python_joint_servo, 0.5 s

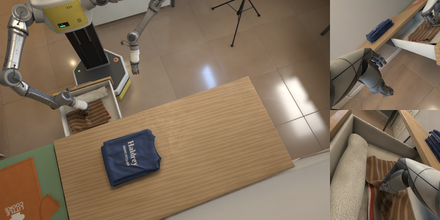R joints 71 43 -126 84 -39 0 121, 543 -136 718, -5 -10 -99, 44 89 -11, 0, tips 16 39 136, 19 53 135, 7 48 69, -11 46 61. L joints 11 83 -73 130 -29 -41 100, 404 315 832, 17 -4 -98, -95 26 -17, 79, tips 11 -3 134, 25 -99 135, 7 -99 135, -11 -99 131. Torso joints 773. Base. Camera 1333 218 2459, -31 11 -94, 34 94 0
right.servo_j([1.246, 0.750, -2.191, 1.474, -0.678, 0.001, 2.113])
right.gripper.move(0.000)
right.move_thumb(0.016, 0.039, 0.136)
right.move_index(0.019, 0.053, 0.135)
right.move_middle(0.007, 0.048, 0.069)
right.move_ring(-0.011, 0.046, 0.061)
left.servo_j([0.199, 1.441, -1.282, 2.264, -0.515, -0.711, 1.741])
left.gripper.move(0.079)
left.move_thumb(0.011, -0.003, 0.134)
left.move_index(0.025, -0.099, 0.135)
left.move_middle(0.007, -0.099, 0.135)
left.move_ring(-0.011, -0.099, 0.131)
torso.move(0.773)
base.move(0.000, 0.000, 0.000)

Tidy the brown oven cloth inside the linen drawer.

right.servo_j([1.071, 0.825, -1.959, 1.462, -0.734, 0.039, 1.984])
right.gripper.move(0.007)
right.move_thumb(0.015, 0.035, 0.134)
right.move_index(0.017, 0.067, 0.135)
right.move_middle(0.007, 0.047, 0.078)
right.move_ring(-0.011, 0.043, 0.071)
